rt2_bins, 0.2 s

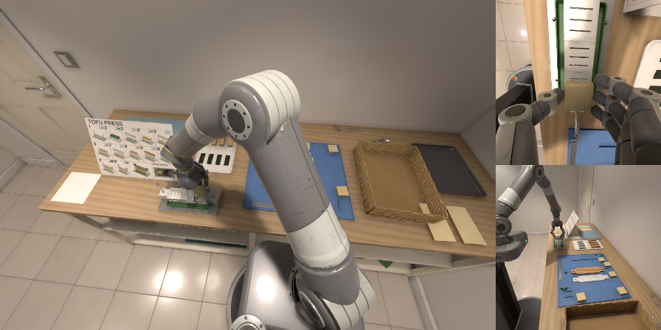R 365 456 120, 3 0 -100, 100 8 3, 46, tips 0 -35 176, 30 33 178, 0 34 178, -30 34 178. Base. Head 10 55. Camera 11 169 873, 57 10 -82, 17 -99 0

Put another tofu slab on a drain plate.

0 128 128 113 126 128 129 182 128 128 128 128 128 128 128 128 128 128 128 128 128 128 128 128 128
